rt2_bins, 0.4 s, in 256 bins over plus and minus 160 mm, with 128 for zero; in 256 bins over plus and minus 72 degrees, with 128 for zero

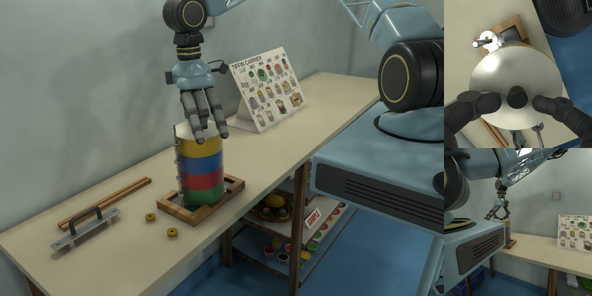R 543 157 234, -5 2 -100, -88 47 5, 38, tips 0 -33 158, 30 124 157, 0 28 160, -30 123 158. Base. Camera -72 759 592, 59 -67 -45, -76 -64 -4

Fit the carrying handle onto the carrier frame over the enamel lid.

0 131 133 165 128 129 129 197 128 130 128 128 128 128 128 128 128 128 128 128 128 128 128
